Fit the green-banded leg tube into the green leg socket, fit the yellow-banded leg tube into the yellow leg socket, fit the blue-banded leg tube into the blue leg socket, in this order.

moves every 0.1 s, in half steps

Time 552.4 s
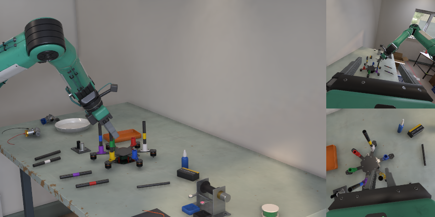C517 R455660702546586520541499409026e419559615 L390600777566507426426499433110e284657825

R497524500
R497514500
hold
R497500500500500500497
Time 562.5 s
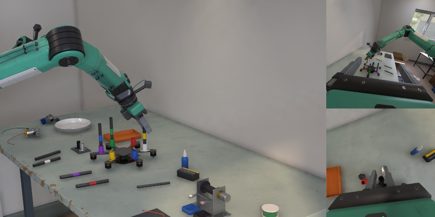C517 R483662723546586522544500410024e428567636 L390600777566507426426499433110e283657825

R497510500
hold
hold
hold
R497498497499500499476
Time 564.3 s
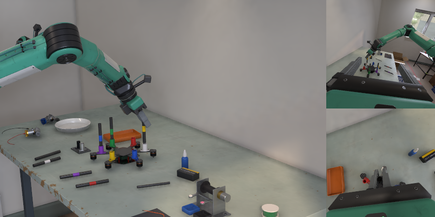C517 R483657722546586522544499410011e426564633 L390600777566507426425499433110e283657825

R461454472e485486459
R437466453500502500500e480488441
R422480442500504500500e478494432
R418490437499504501500e479500433
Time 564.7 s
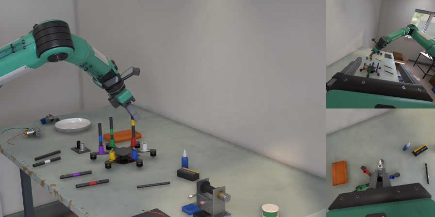C517 R474648716546586522543500410011e422561621 L390600777566507426425499433110e284657825

R421502440499504501500e480508438
R428508447499504501500e483510449
R446518460e490516465
R463520474500502500500
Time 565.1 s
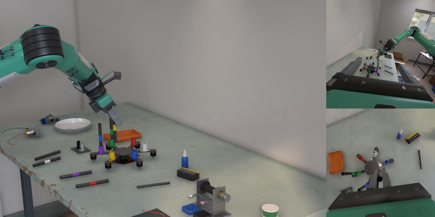C517 R458649704546586521541500409011e418564608 L390600777566507426425499433110e284657826

R482518487
R492510497
R496506499
R497502500
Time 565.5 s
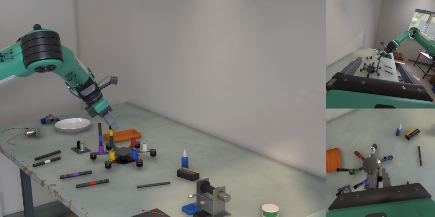C517 R455653702546586520540500409011e418565607 L390600777566507426425499433110e284657826

hold
R497498500
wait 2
R497500500
R497504503
R496506504
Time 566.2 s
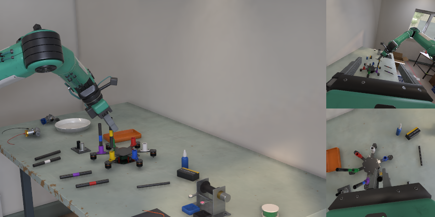C517 R455654702546586520540500409011e418566608 L390600777566507426426499433110e284657826

R496508501
R497506500
R497506500
R497508500
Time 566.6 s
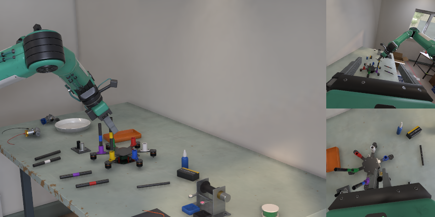C517 R455655702546586520540500409011e419566609 L390600777566507426426499433110e284657826

R497508500
R497508500
R497506500
R497504500
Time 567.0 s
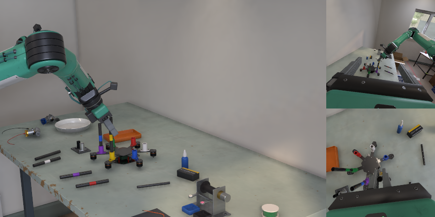C517 R455658702546586520540500408011e420567609 L390600777566507426426499433110e284657826

R497504500
R499506499
R497508500
R497510500
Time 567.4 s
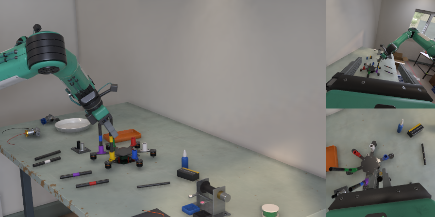C517 R455659702546586520540500409011e420567610 L390600777566507426425499433110e284657826

R497510500
R497508500
R497508500
R497508500
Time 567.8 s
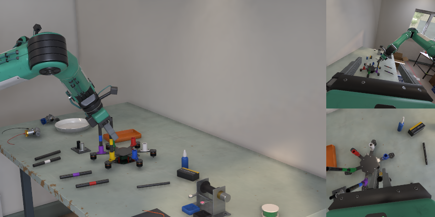C517 R455662702546586520540500409011e421568611 L390600777566507426425499433110e284657826

R499510499
R500510500
R499508501
R497506500
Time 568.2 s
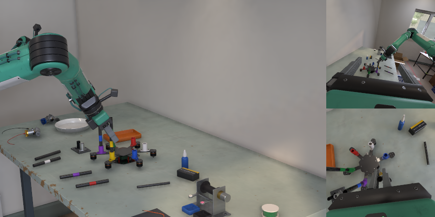C517 R455663702546586520540500409011e422569612 L390600777566507426425499433110e284657826

hold
R499506499499500501500
hold
hold
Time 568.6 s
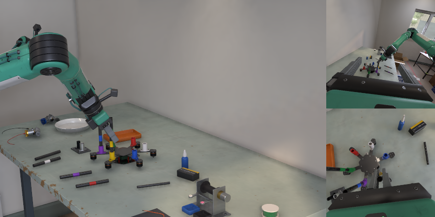C517 R455664702546586520541499409011e422568612 L390600777566507426426499433110e284657825

R497498500500500500500
hold
hold
hold
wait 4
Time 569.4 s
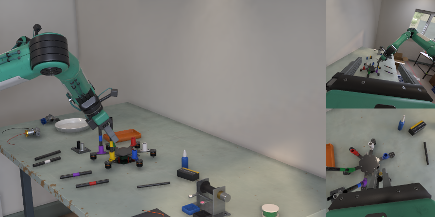C517 R455663702546586520541499409011e422568612 L390600777566507426426499433110e284657826

R497498500500500500531
hold
hold
hold
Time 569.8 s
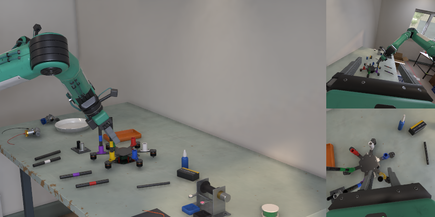C517 R455664703546586520541499409042e422568612 L390600777566507426426499433110e284657826

R499494499
R499480499
R497462500
R494438503
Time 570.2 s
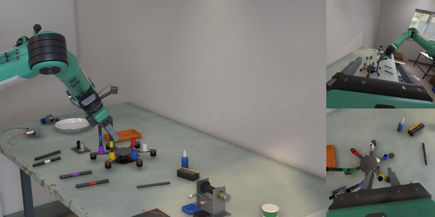C517 R455660702546586520541499409042e420567611 L390600777566507426425499433110e284657826

R487426513500496500500
R467436541500488500500
R450462566500482500500
R446498573497482500500
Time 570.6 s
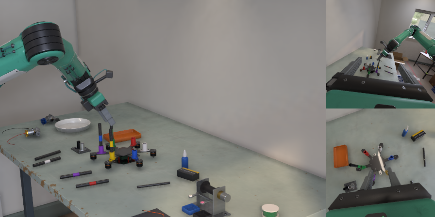C517 R451648708545586523545500411042e419560614 L390600777566507426425499433110e284657826

R453524563499484501500
R469536539500490500500
R484536515
R494524503501498499500
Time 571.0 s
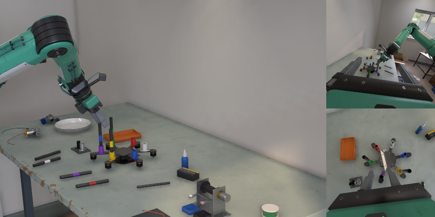C517 R443654719543587525553498416042e422559625 L390600778566507426425499433110e284657826

R499512499
R499506499
hold
hold
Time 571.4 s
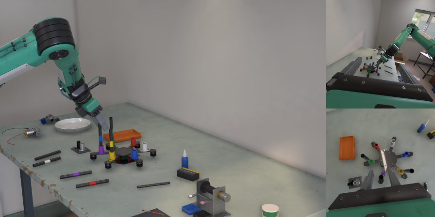C517 R443657719543586526554499416042e423560626 L390600777566507426426499433110e284657826

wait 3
R499498499
hold
hold
R499502499
R499512499501500501500
R499524499501500501487
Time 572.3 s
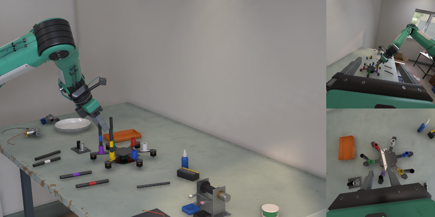C517 R443658719542587527554499416042e423561626 L390600777566507426425499433110e284657826

R500526500
R499522499501500499482
R499514499
R497510500
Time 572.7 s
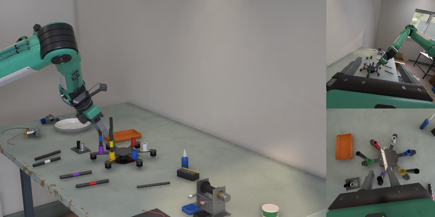C517 R443663719543586527554500416030e425564627 L390600777566507426425499433110e284657826

R497504500
hold
hold
R499498499500500500476
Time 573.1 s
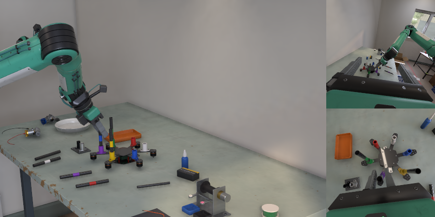C517 R443664719543586527554500416024e425564627 L390600777566507426425499433110e284657826

hold
hold
hold
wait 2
R499486499
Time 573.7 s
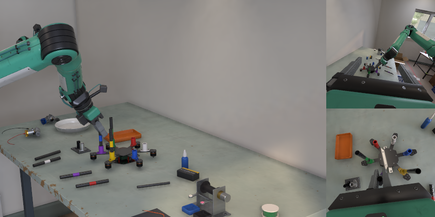C517 R443664719542586527554500416011e425564627 L390600777566507426426499433110e284657826

R499474499
R497466500
R499464499
R503456497
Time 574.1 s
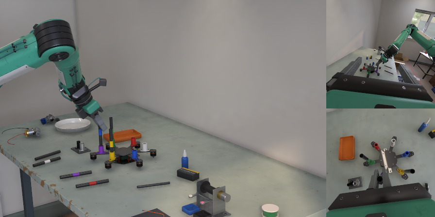C517 R443657719543586527554500416011e423561625 L390600777566507426425499433110e284657826

R513448493500502500500
R540452480500508500500
R568464466500512500500
R585478458500516500500
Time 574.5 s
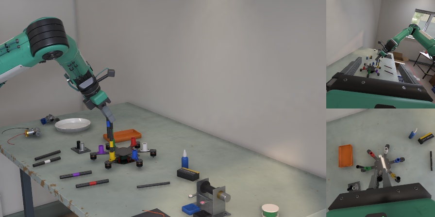C517 R454648714544586525549500413011e420559619 L390600777566507426425499433110e284657826

R589488456500516500500
R586500459499516499500
R578508465499514499500
R558514473500512500500
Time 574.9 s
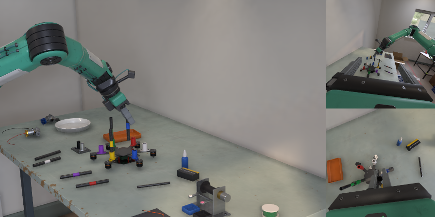C517 R470649707546587520540500408011e420562615 L390600777567507426426499433110e284657826

R535518482501508499500
R516516490
R503510497
R497504500
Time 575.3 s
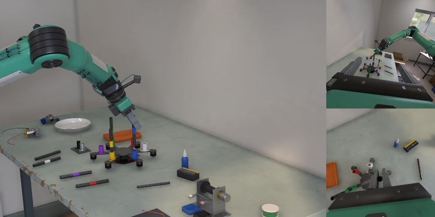C517 R475653704547586519537500407011e421564615 L390600777566507426425499433110e284657826

hold
hold
R497498500
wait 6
R496496501
hold
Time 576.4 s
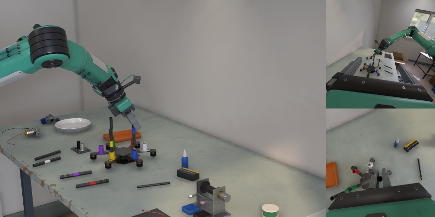C517 R475653704547586519537500407011e421564615 L390600777566507426425499433110e284657826

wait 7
R499500499
R499504496
R499506496
R497508497
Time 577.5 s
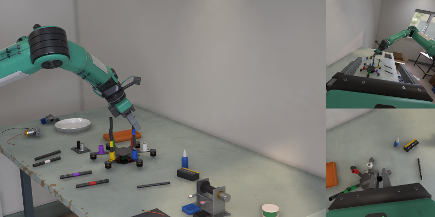C517 R475654704547586519537500407011e421564615 L390600777566507426425499433110e284657826

R499508499
R499508499
R497508500
R497508500
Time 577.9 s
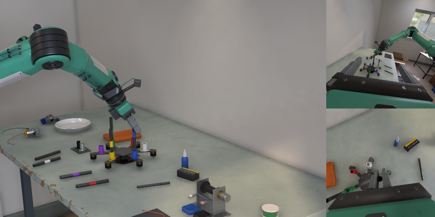C517 R475656704547586519537500407011e422565615 L390600777566507426425499433110e284657826

R497506500
R497506500
R497506500
R497504500
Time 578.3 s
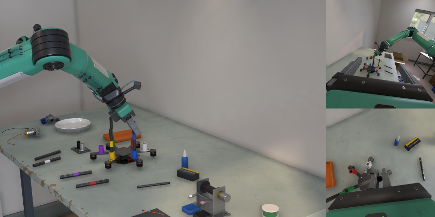C517 R475658704547586519537500407011e422566616 L390600777566507426425499433110e284657826

R497506500
R497508500
R499510499
R499508499
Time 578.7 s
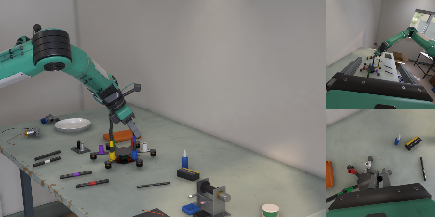C517 R475660704547586519537500407011e423566617 L390600777566507426426499433110e284657826

R497508500
R497508500
R497508500
R497508500
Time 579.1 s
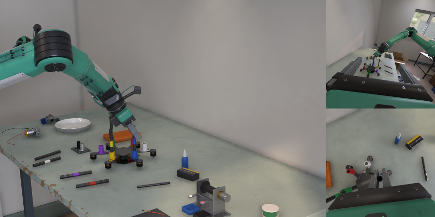C517 R475662704547586519537500407011e423567617 L390600777566507426425499433110e284657826

R497510500
R499510499
R499506499500502500500
hold
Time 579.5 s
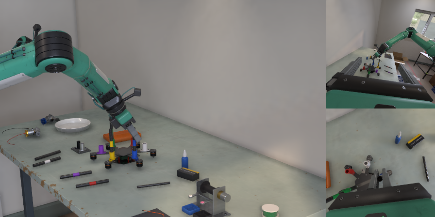C517 R475664704547586519537500407011e424568618 L390600777566507426425499433110e284657826

hold
R500498500500500500500
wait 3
R497498500
hold
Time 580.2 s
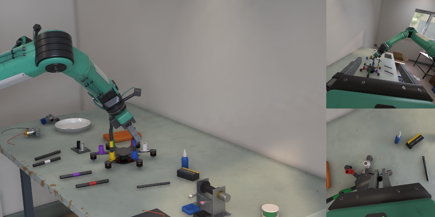C517 R475664704547586518536500407011e424568618 L390600777566507426425499433110e284657826

hold
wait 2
R497498500500500500531
hold
hold
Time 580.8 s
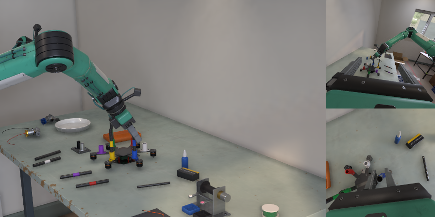C517 R475664704547586518536500407036e424568618 L390600777566507426425499433110e284657826

hold
R499486499
R499468499
R496444499
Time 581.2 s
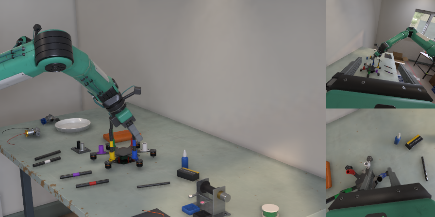C517 R475661704547586518536500407042e423567617 L390600777566507426425499433110e284657826

R494418500
R480406494499500501538
R455410483
R442430476500500500540
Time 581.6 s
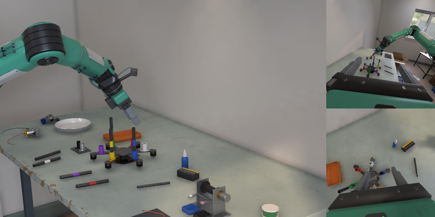C517 R471644702547586518536500407076e417561610 L390600777566507426425499433110e284657826

R442452476500500500534
R456474481
R472486489
R484494496
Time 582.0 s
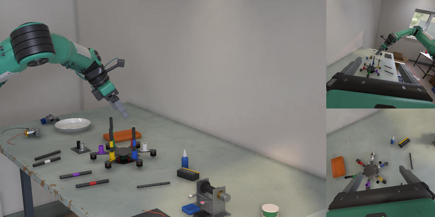C517 R462637699547586519536500407110e413560603 L390600777566507426425499433110e284657826

hold
hold
hold
hold
